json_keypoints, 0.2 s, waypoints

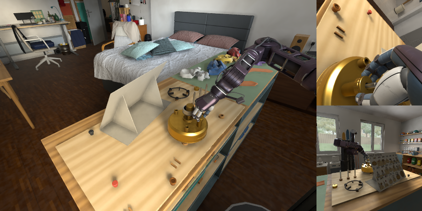R 466 -173 143, 13 -16 -98, 78 62 0, 22, tips 12 22 104, 20 57 105, 4 57 106, -8 34 48, -18 35 43. Base. Camera 518 374 573, 20 -79 -58, -97 -24 -1
{"arm": {"points": [450.9, -153.2, 260.6, 449.2, -186.0, 143.3, 482.5, -159.7, 143.1], "thumb": [11.8, 22.2, 104.3], "index": [19.9, 57.3, 105.3], "middle": [4.4, 57.2, 105.6], "ring": [-8.2, 34.3, 47.9], "little": [-17.8, 34.7, 43.4]}, "base": [0.0, 0.0, 0.000]}

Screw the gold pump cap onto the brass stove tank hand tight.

{"arm": {"points": [457.8, -148.9, 260.2, 453.8, -177.0, 142.8, 479.7, -167.7, 142.9], "thumb": [13.7, 35.1, 100.6], "index": [18.9, 50.6, 103.7], "middle": [5.2, 49.3, 103.1], "ring": [-8.2, 34.4, 47.6], "little": [-16.9, 34.0, 44.0]}, "base": [0.0, -0.1, 0.000]}
